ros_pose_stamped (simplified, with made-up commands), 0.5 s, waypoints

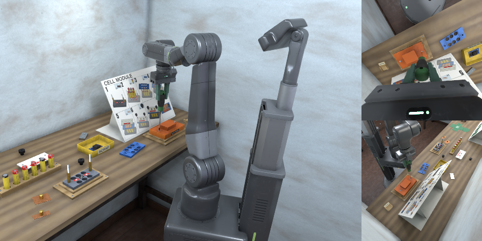R 310 -371 1036, 0 0 -100, 69 72 0, 31. Base. Camera 15 1059 1587, 12 -90 -41, -98 -17 8
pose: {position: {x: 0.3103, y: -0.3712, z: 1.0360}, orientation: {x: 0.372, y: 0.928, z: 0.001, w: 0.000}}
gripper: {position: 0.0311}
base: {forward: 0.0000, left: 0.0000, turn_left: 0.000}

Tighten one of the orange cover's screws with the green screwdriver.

pose: {position: {x: 0.3115, y: -0.3699, z: 1.0354}, orientation: {x: 0.798, y: 0.603, z: 0.001, w: 0.000}}
gripper: {position: 0.0215}
base: {forward: 0.0005, left: 0.0000, turn_left: 0.000}
